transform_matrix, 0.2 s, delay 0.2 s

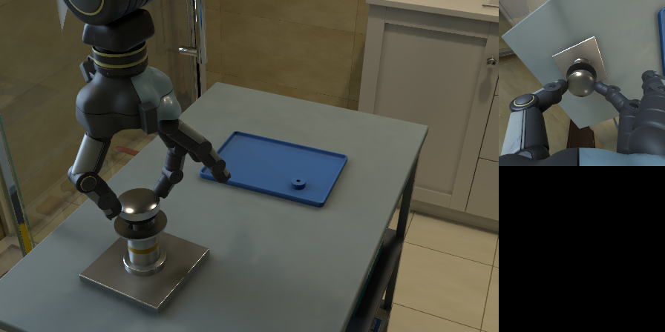R 752 263 985, 0 0 -100, -38 -92 0, 48, tips 0 -38 176, 30 110 168, 0 34 177, -30 109 168. Camera 289 726 1462, 44 -70 -57, -85 -53 0
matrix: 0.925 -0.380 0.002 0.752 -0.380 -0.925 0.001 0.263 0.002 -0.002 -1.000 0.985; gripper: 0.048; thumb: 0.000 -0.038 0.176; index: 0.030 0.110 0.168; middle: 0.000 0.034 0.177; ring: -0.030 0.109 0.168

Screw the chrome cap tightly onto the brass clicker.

matrix: 0.428 -0.904 0.000 0.753 -0.904 -0.428 -0.001 0.262 0.001 0.000 -1.000 0.982; gripper: 0.033; thumb: 0.000 -0.033 0.175; middle: 0.000 0.027 0.176
